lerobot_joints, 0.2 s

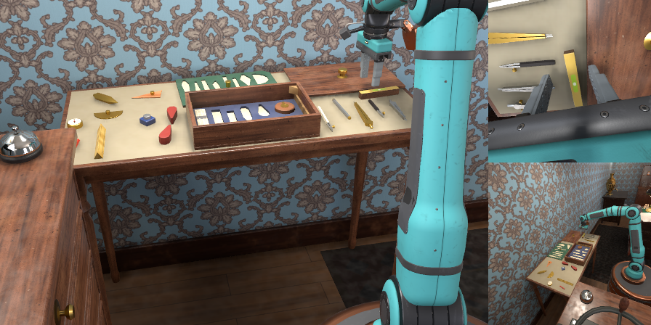R joints 32 13 99 1 69 70, 660 -367 64, 0 1 -100, 98 -20 0, 55. Camera -411 651 688, 74 -42 -53, -50 -87 -2
{"j1.pos": 31.6, "j2.pos": 12.6, "j3.pos": 98.9, "j4.pos": 0.6, "j5.pos": 68.6, "j6.pos": 69.9, "grip.pos": 50}

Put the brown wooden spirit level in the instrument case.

{"j1.pos": 33.9, "j2.pos": 14.0, "j3.pos": 98.6, "j4.pos": 0.4, "j5.pos": 67.1, "j6.pos": 70.2, "grip.pos": 50}
